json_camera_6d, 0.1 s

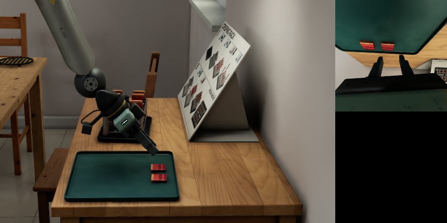R -40 89 1326, 65 72 26, -14 -22 97, 41. Base. Camera 564, 2 -95 -31
{"arm": {"position": [-0.040, 0.089, 1.326], "rotation": [-0.749, 0.662, 0.037, -0.145, -0.218, 0.965], "gripper": 0.041}, "base": [0.000, 0.000, 0.000]}

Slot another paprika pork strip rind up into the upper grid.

{"arm": {"position": [-0.039, 0.104, 1.322], "rotation": [-0.698, 0.699, 0.157, -0.064, -0.279, 0.958], "gripper": 0.041}, "base": [0.000, 0.000, 0.000]}
